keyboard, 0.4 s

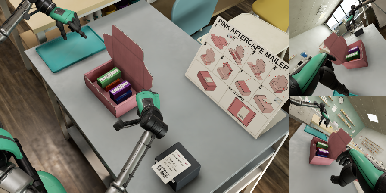R -13 905 679, -6 92 38, -13 -38 91, 46, tips 15 15 125, 20 80 126, 4 73 124, -12 76 121, -27 79 109. L -301 906 1063, 35 93 -14, -85 38 37, 72, tips 15 12 123, 15 -105 124, 7 -44 74, -10 -40 67, -21 -39 60. Base. Camera 1895, 0 78 63, 100 0 0

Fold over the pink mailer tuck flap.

R> z25 thumb 0 -21 -1 index -5 20 -3 middle 2 -23 -40 ring 2 -31 -49 little 5 -38 -46 L> x1
